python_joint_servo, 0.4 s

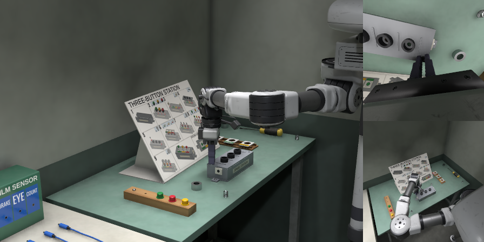R joints -81 95 96 122 89 83 114, 623 141 63, -1 0 -100, -41 91 0, 9. Torso joints 628. Camera -208 1552 675, 54 -80 -28, -83 -56 -1
arm.servo_j([-1.409, 1.650, 1.677, 2.133, 1.557, 1.445, 1.996])
arm.gripper.move(0.009)
torso.move(0.628)

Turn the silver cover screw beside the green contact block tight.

arm.servo_j([-1.410, 1.635, 1.671, 2.132, 1.567, 1.458, 2.126])
arm.gripper.move(0.024)
torso.move(0.629)
